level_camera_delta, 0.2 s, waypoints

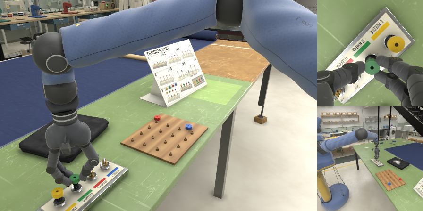R -234 491 572, 0 100 0, -98 0 -18, 16, tips 0 -19 176, 15 19 177, -15 18 177. Base. Camera 1422, 0 43 90, 100 0 0

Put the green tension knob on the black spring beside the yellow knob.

R500502499500545500485t500507498i500493498m500496499 B500500500
